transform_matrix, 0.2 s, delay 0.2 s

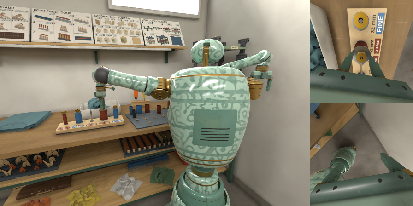R 319 -419 267, 0 0 -100, 0 -100 0, 110. L 297 679 136, -1 1 -100, -98 -19 1, 47. Base. Camera -737 209 445, 96 7 -26, 7 -100 -1
right matrix: 1.000 0.000 0.000 0.319 0.000 -1.000 -0.001 -0.419 0.000 0.001 -1.000 0.267; gripper: 0.110
left matrix: 0.195 -0.981 -0.013 0.297 -0.981 -0.195 0.009 0.679 -0.012 0.011 -1.000 0.136; gripper: 0.047
base: 0.000 0.000 0.000

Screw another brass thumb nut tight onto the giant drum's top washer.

left matrix: 0.250 -0.968 -0.015 0.298 -0.968 -0.250 0.009 0.678 -0.012 0.012 -1.000 0.135; gripper: 0.048
